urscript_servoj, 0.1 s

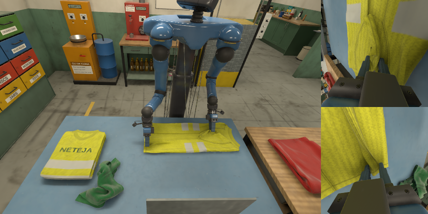R joints 19 -15 121 10 -78 -109, 432 -299 828, 49 0 -87, 87 0 49, 28. L joints -14 -44 134 -11 -52 -72, 311 194 831, 63 0 -77, -77 0 -63, 28. Torso joints 666. Base. Camera 1057 -274 1690, -76 6 -65, 4 100 5
servoj([0.3324, -0.2641, 2.1167, 0.1665, -1.3668, -1.8987]) # right
rq_move(179) # right
servoj([-0.2407, -0.7655, 2.3317, -0.1948, -0.9046, -1.2651]) # left
rq_move(179) # left
set_torso([0.666])
set_base([0.000, 0.000, 0.0000])

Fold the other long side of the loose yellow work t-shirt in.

servoj([0.3233, -0.2393, 2.1200, 0.1412, -1.4515, -1.8828]) # right
servoj([-0.2168, -0.7495, 2.3633, -0.1496, -1.0063, -1.3161]) # left
